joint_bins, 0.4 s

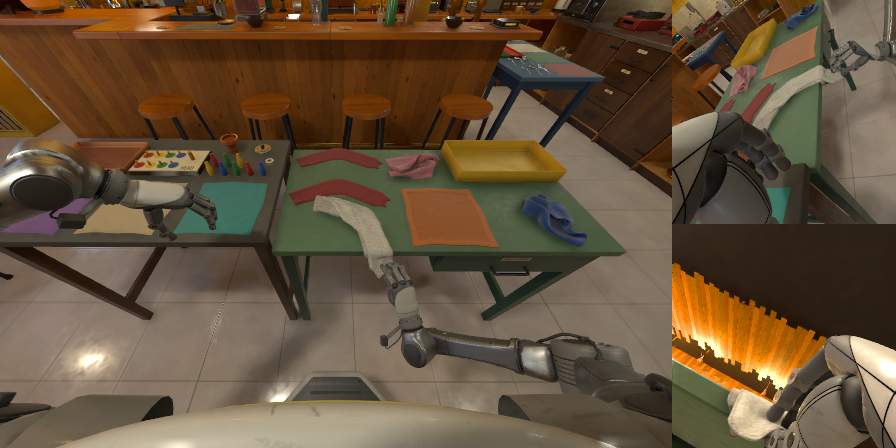R joints 17 43 -81 84 -104 -83 146, 475 -158 775, 95 25 -21, 20 5 98, 6, tips 16 37 134, 25 60 136, 6 60 135, -11 60 131. L joints 8 87 -5 134 99 -58 -16, 461 342 1000, 0 0 -100, -50 87 0, 69, tips 12 -8 134, 25 -94 135, 7 -93 135, -11 -94 131. Torso joints 721. Base. Head 0 50. Camera 130 1 1416, 64 0 -77, 0 -100 0

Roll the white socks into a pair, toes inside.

127 127 129 128 129 127 127 0 129 133 128 128 123 128 128 123 128 128 123 128 128 128 128 128 128 128 128 170 128 128 128 128 128 128 128 128 128 128 128 128 128 128 128 128 128 128
